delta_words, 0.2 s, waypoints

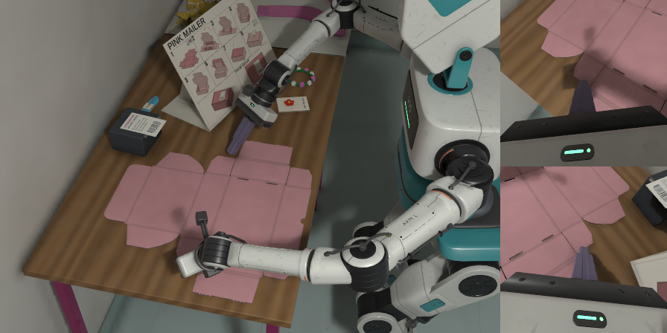R -51 1222 1310, -48 81 -34, -58 -1 82, 0. L -140 1223 908, -29 81 51, 87 0 49, 0. Base. Camera 1247, 0 70 71, 100 0 0

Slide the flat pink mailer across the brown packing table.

R right 9 down 8 near 1 ccw 1 open 1 L right 10 down 8 cw 1 B500500500
